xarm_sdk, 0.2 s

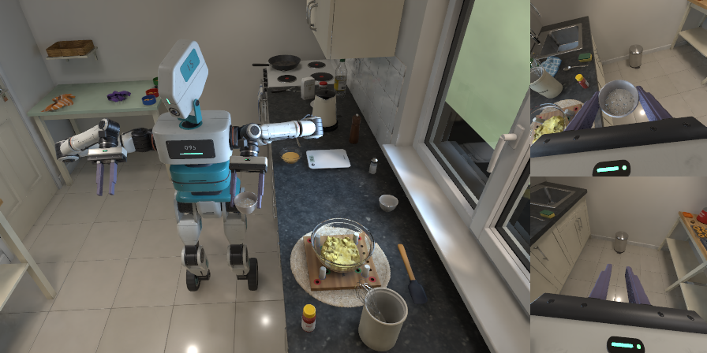R 439 -259 1217, 81 7 -58, 8 -100 0, 31. L 518 259 1213, 76 -7 -64, -9 -100 0, 80. Base. Camera 1414 368 2019, -79 -3 -61, -1 100 -4
right.set_servo_cartesian([438.8, -258.7, 1216.6, -179.7, -54.8, 4.4])
right.set_gripper_position(208)
left.set_servo_cartesian([518.3, 259.3, 1212.8, 180.0, -50.0, -5.3])
left.set_gripper_position(534)
base.move(0.0, 0.0, 0.0)

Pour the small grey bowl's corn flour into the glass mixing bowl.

right.set_servo_cartesian([437.7, -258.8, 1217.1, -179.8, -54.9, 4.5])
right.set_gripper_position(212)
left.set_servo_cartesian([517.3, 259.3, 1213.6, 180.0, -50.1, -5.3])
left.set_gripper_position(465)
base.move(3.7, 0.0, 0.0)
